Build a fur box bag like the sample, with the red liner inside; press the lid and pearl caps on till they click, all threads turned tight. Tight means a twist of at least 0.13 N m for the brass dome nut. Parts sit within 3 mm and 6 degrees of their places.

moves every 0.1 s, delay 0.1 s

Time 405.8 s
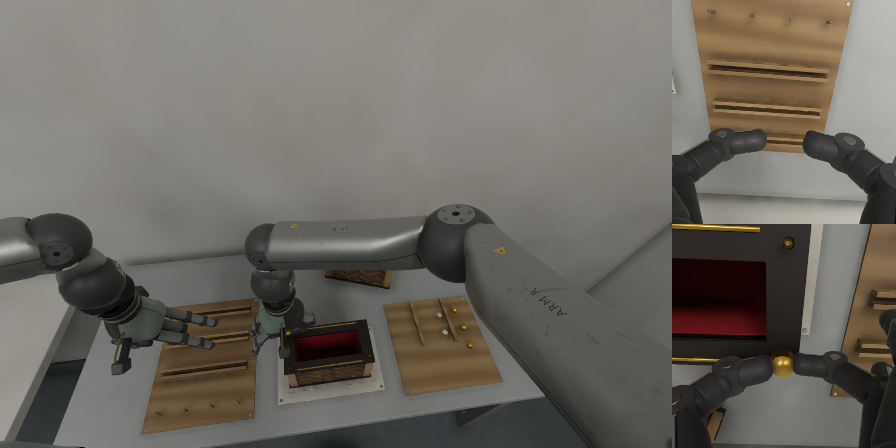C548 R466674320499600499400499496012t500483628i523578645m500513631r477580645e535576309 L407654309500600500401500487025t500523629i523398629m500480630r477398629e355551268

R501499499500555500500e498499500
R501499499500554500500e499499500
R501498499500554500500e499502499
R501498499500555500500
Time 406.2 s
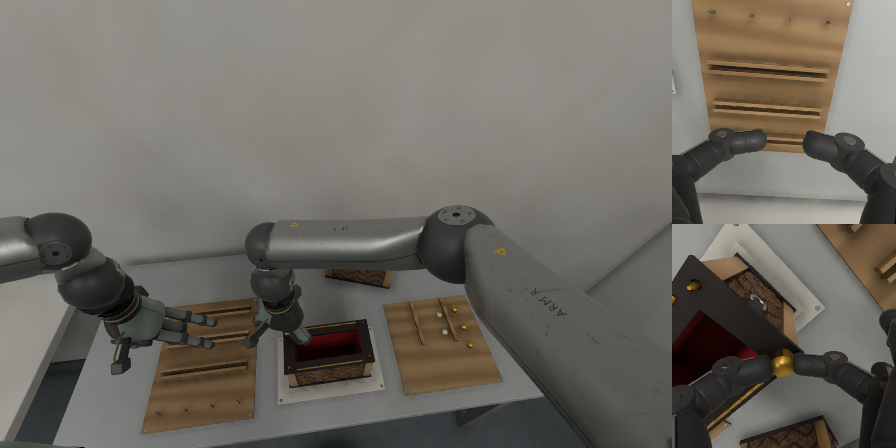C548 R466673320500600499423500563012t500483628i523578645m500513631r477580645e535575310 L407653309500600500401500487025t500523629i523398629m500480630r477398629e355551268

R502499499501551500500
R502499499501532500500
R501499499500510500500
R501499499500502500500
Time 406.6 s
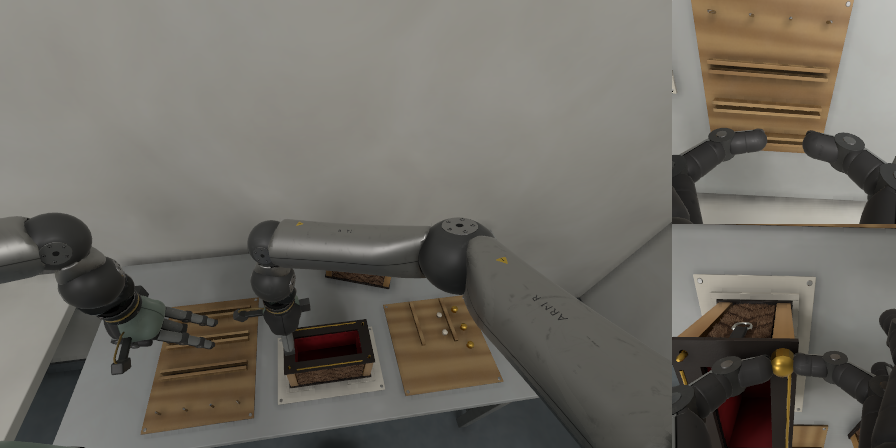C548 R466673320500600499481501598012t500483628i523578645m500513631r477580645e536580308 L407654309500600500401500487025t500523629i523398629m500480630r477398629e355551268

Rm500488492r500500499
hold
Rt500505498m500490494
Rt500502499m500497498r500501500
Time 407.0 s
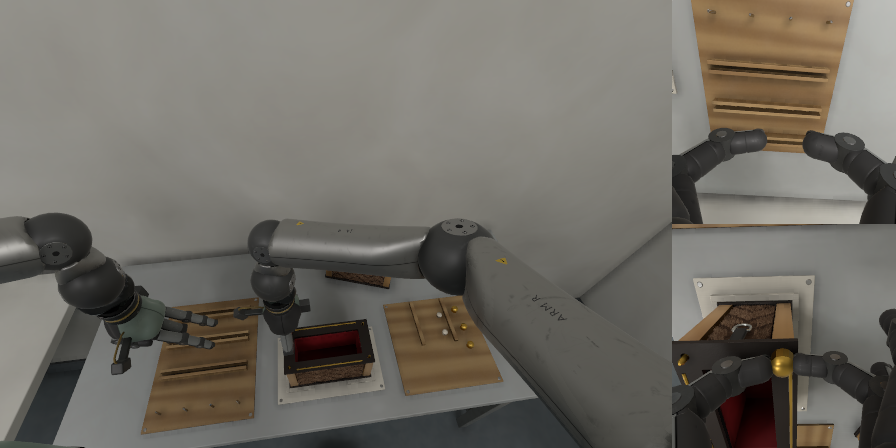C548 R466673320500600499482501598012t500483628i523578645m500513631r477579644e536580308 L407654309500600500401500487025t500523629i523398629m500480630r477398629e355551268

Rt500499500m500500501
Rm500501500r500500501
Rt500499500
Rt500499500m500501499
Rt500497500m500503500
Rt500494500i500508496m500507499r500507496
Ri500514493m500505500r500514491
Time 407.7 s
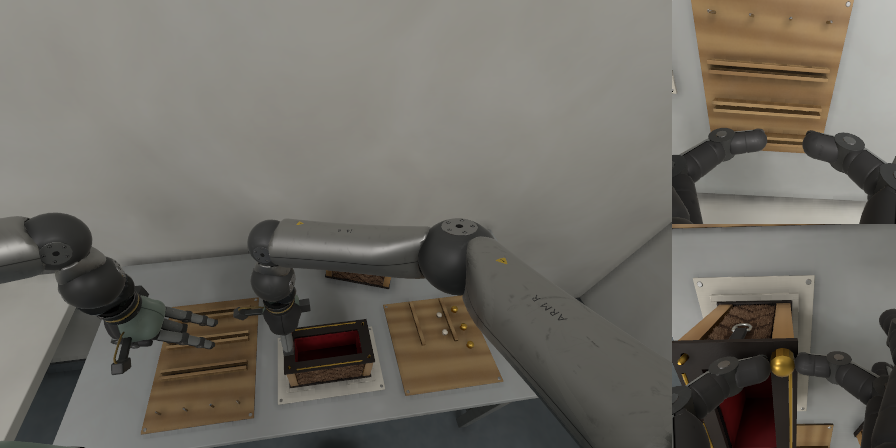C548 R466673321500600499482501598017t500481628i523578645m500516631r477580645e536580308 L407654309500600500401500487025t500523629i523398629m500480630r477398629e355551268

Rt500497501i500514492r500515490
Rt500500501i500513491r500514490
Ri500511491r500510492
Ri500509493r500506495
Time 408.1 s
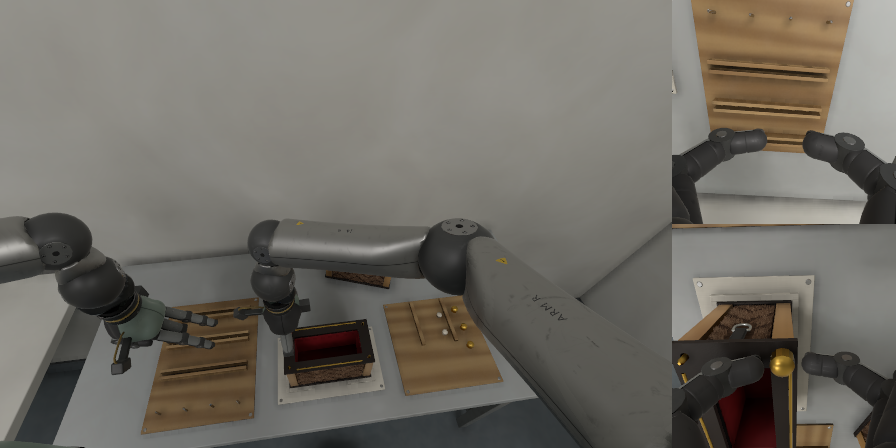C548 R466673321500600499482501598026t500476629i523593636m500520631r477596635e536580308 L407654309500600500401500487025t500523629i523398629m500480630r477398629e355551268

Rt500501500r500504497
hold
R502497499e498494502
R507487499500496500500e505483507
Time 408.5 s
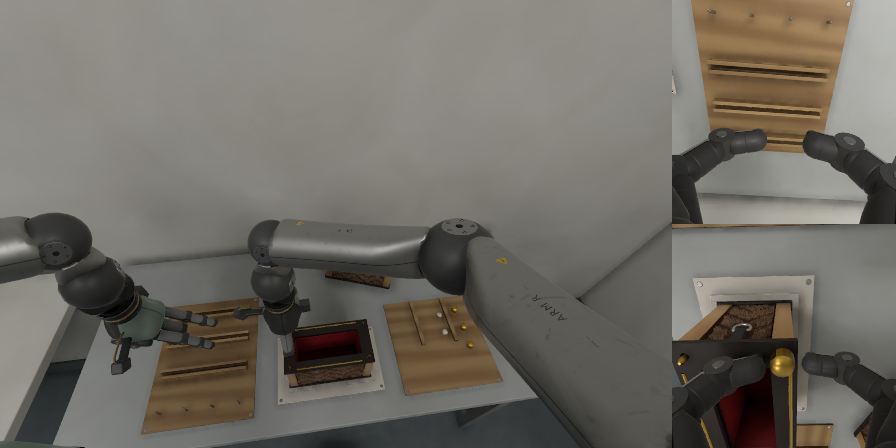C548 R466673320500600499482501598025t500477629i523602629m500520631r477602630e536579309 L407654309500600500401500487025t500523629i523398629m500480630r477398629e355551268

R516479499500491500500r500501499e513470512
R537485500500481500500e531469514
R556495501500471500500r500502498e549479511
R566500501500467500500e558486506
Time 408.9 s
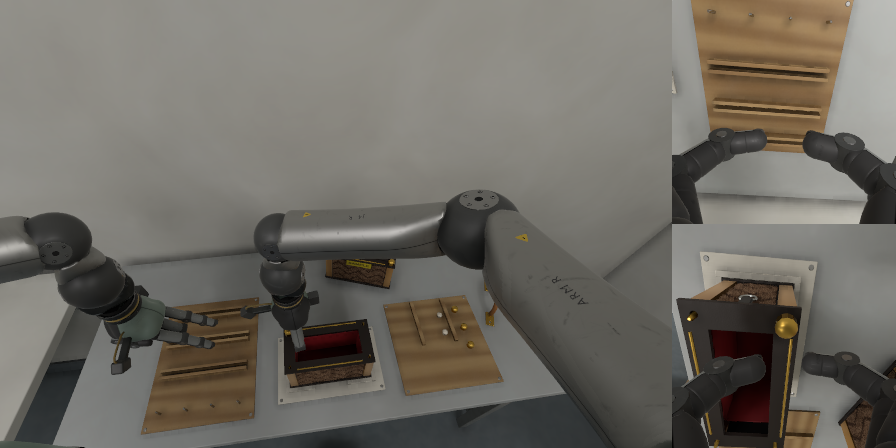C548 R478668321500600500461500592025t500477629i523602629m500520631r477601631e550567314 L407653309501600500401500487025t500523629i523398629m500480630r477398629e356551268

R566501501500466500500e557487501
R566501502500465500500e556486497
R563501501499466500500e553488493
R563501501499466499500e552488489
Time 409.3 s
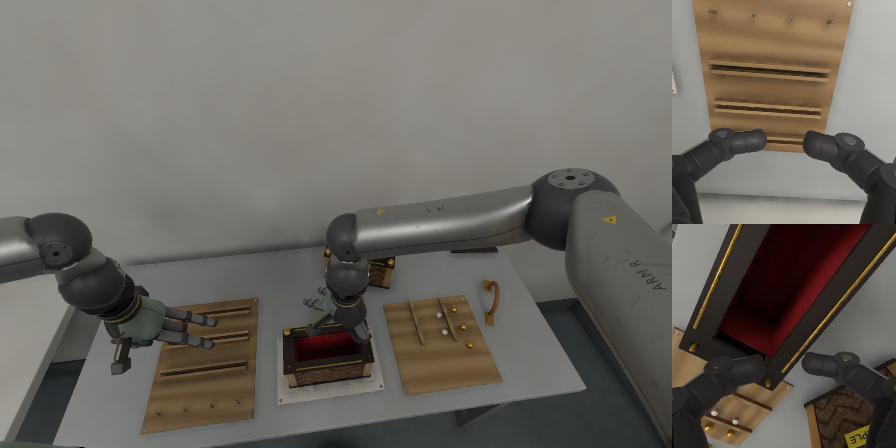C548 R502668322500600500424499566025t500477629i523602629m500520631r477601631e568563314 L407653309500600500401500487025t500523629i523398629m500480630r477398629e355551268

R565501501500465499500
R565501501500466500500
R565502501500466500500
R564502501500466500500e541484478
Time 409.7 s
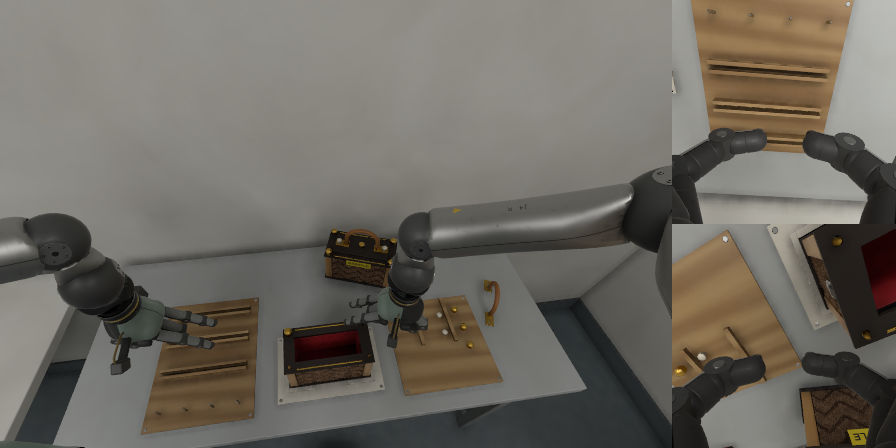C548 R531669323500600500402500519025t500477629i523602629m500520631r477601631e592558307 L407654309500600500401500487025t500523629i523398629m500480630r477398629e355551267

R563501501500466500500e540489474
R565501502500465499500e541498469
R563503501500466500500e539503466
R563510501500466500500e533508467
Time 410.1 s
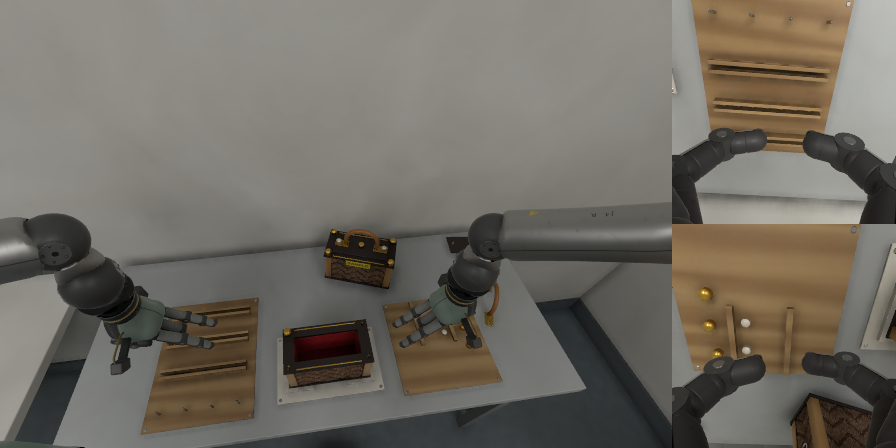C548 R558670325500600500405500469025t500477629i523602629m500520631r477601631e611553295 L406654309500600500401500487025t500523629i523398629m500480630r477398629e355551267

R557519501500469500500e522511475
R537537501500480499500e506522490
R518552500500490499500e493535502
R505551500
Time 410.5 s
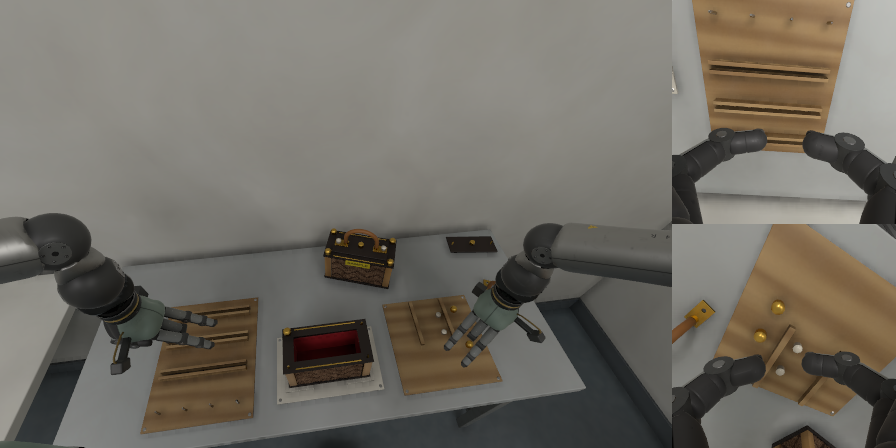C548 R581683326499600499427499431025t500477629i523602629m500520631r477601631e619563285 L406653309500600500401500487025t500523629i523398629m500480630r477398629e354551268

R500541499501499500500
R499521498
R500506498
hold
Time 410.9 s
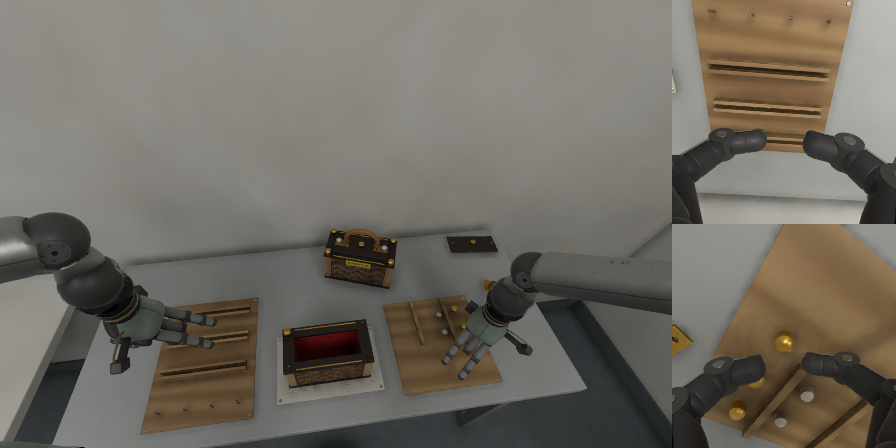C548 R582697326499600500429499430025t500477629i523602629m500520631r477601631e617570286 L406653309500600500401500487025t500523629i523398629m500480630r477398629e354551267

hold
hold
hold
hold
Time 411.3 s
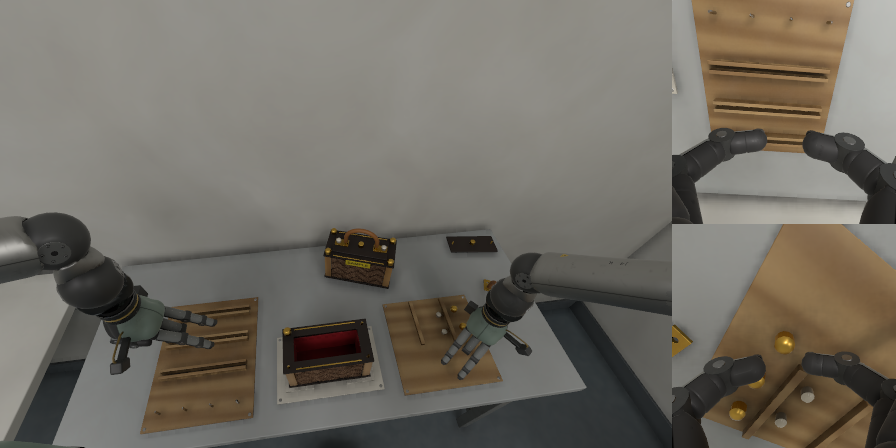C548 R582697326499600500429499430025t500477629i523602629m500520631r477601631e617570286 L406653309500600500401500487025t500523629i523398629m500480630r477398629e354551268

R499499500
hold
R500500499
hold
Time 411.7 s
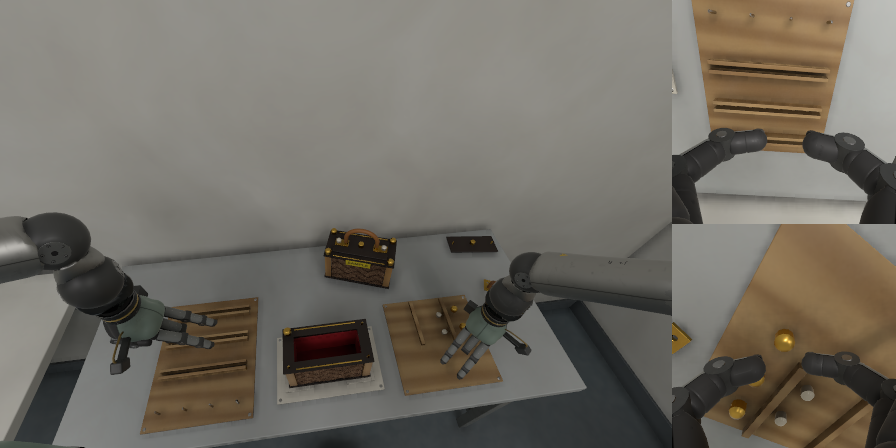C548 R582697326499600500429499430025t500477629i523602629m500520631r477601631e617570286 L406653309500600500401500487025t500523629i523398629m500480630r477398629e354551267

hold
R501506498
R501513497
R501516498
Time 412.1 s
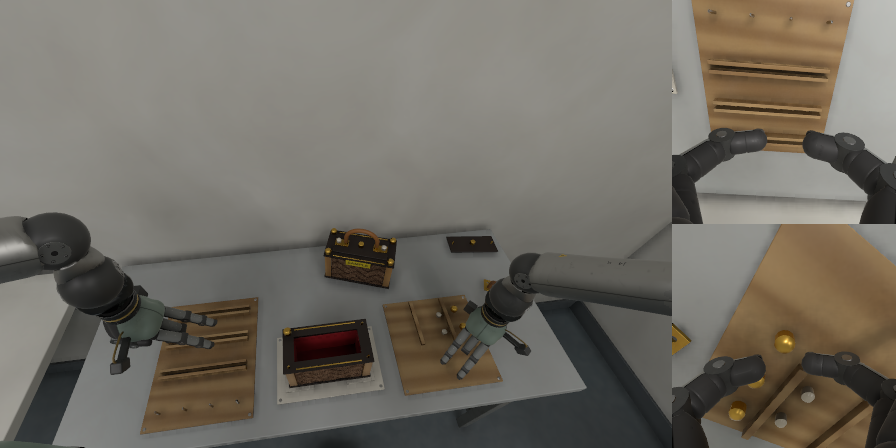C548 R582699326499600500429499430025t500477629i523602629m500520631r477601631e616572287 L406653309500600500401500487025t500523629i523398629m500480630r477398629e354551268

R500514499
R501508499
hold
hold
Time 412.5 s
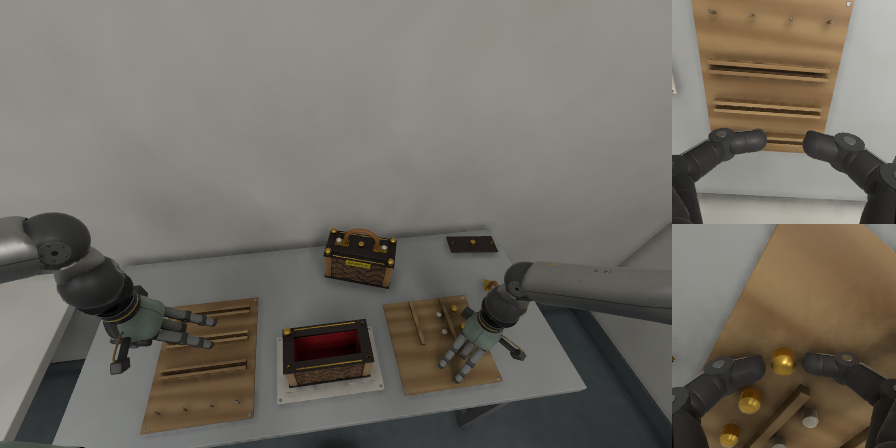C548 R582704326499600500429499430025t500477629i523602629m500520631r477601631e614574287 L406653309500600500401500487025t500523629i523398629m500480630r477398629e354551267

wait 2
Rt500502500m500498500r500502498
Rt500505500m500495500
Rm500495500
Rt500504500m500495500
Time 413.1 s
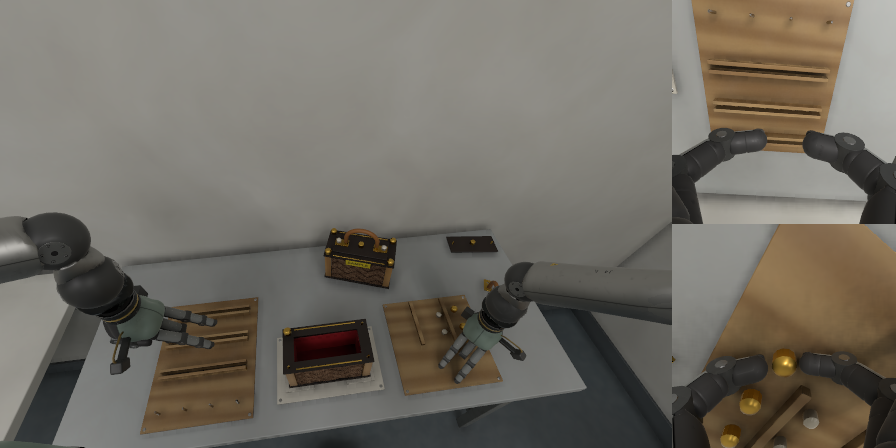C548 R582704326499600500429499430020t500480629i523602629m500518631r477600631e614574287 L406653309500600500401500487025t500523629i523398629m500480630r477398629e354551267

Rt500503500m500495500
Rt500501500m500499500
Rt500501498i500499501m500496497r500501499
Rt500504497i500495504m500491495r500498501
Rt500506496i500494505m500488493r500495504
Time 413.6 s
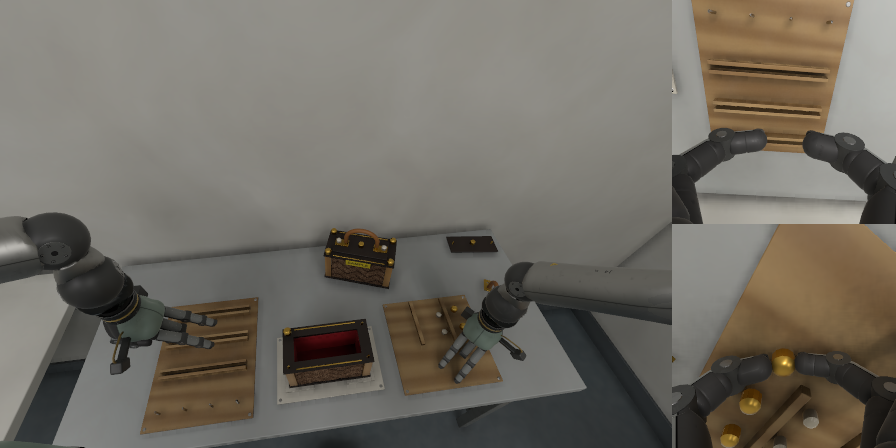C548 R582704326499600500429499430014t500482629i523602630m500514630r477600632e614574287 L406653309500600500401500487025t500523629i523398629m500480630r477398629e354551267

R500500499500499500500i500494505r500494505
Rt500507497i500494505m500488495r500495504
Ri500494505r500494504
Ri500493505
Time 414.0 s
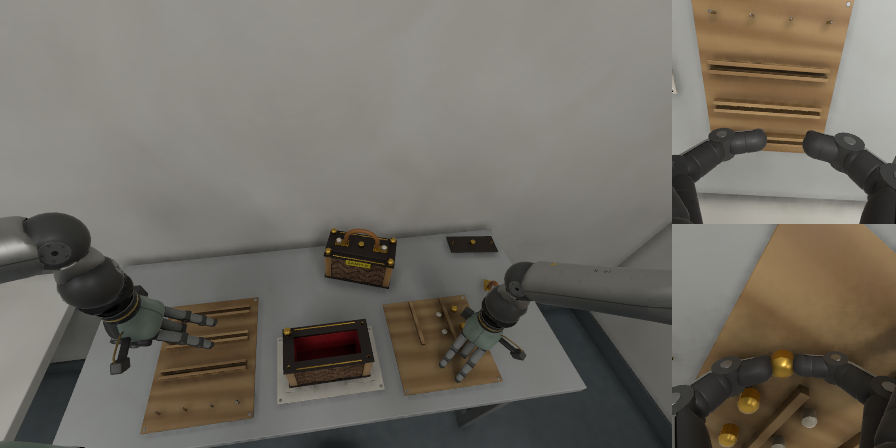C548 R582704326499600499429499429012t500483628i523596635m500513630r477595636e614574287 L406653309500600500401500487025t500523629i523398629m500480630r477398629e354551268

R501497499m500489494r500494504
R501484500r500493504
R501468500i500495503r500493504
R501454499i500495503r500493504e513472495
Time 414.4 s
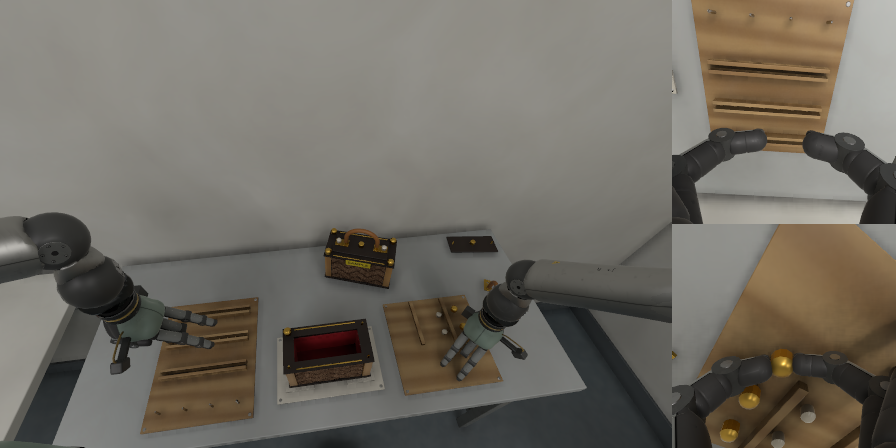C548 R582699326499600499429499429012t500483628i523590639m500513631r477588640e617570286 L406653309500600500401500487025t500523629i523398629m500480630r477398629e354551267

R500448498i500495503r500493504
R496446498500498500500i500495503r500494503
R490449497500496500500
R479463495499490500500
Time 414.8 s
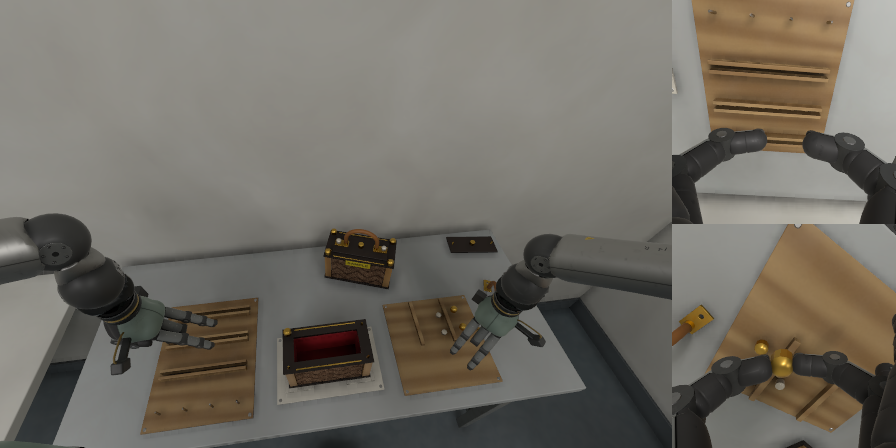C548 R582680325499600500430500429012t500483628i523585642m500513631r477581644e622560283 L406654309500600500401500487025t500523629i523398629m500480630r477398629e354551268

R469479493499485499500m500488493r500497501
R463491493500483499500e484495520
R462497492500482500500e482497521
R463499491499482500500e479500522
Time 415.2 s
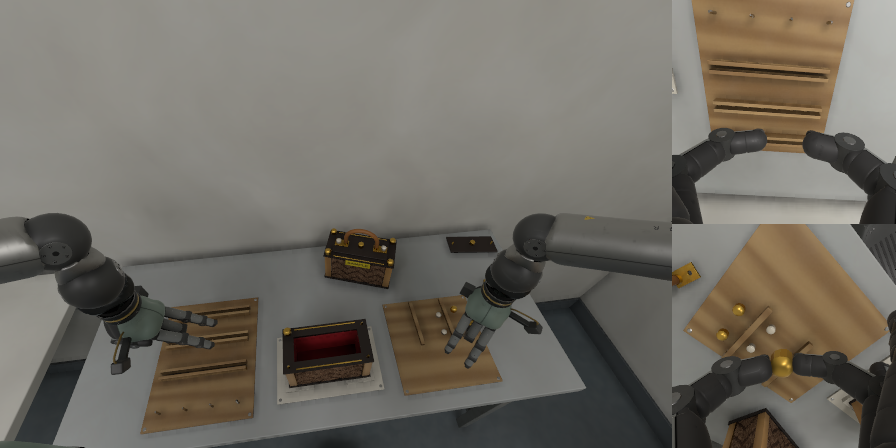C548 R570669323500600500445500416012t500483628i523583643m500513631r477578645e620555286 L406653309500600500401500487025t500523629i523398629m500480630r477398629e354551268

R463499491500482500500
R463500491500482500500
R463500491500482501500
R462500492500482501500
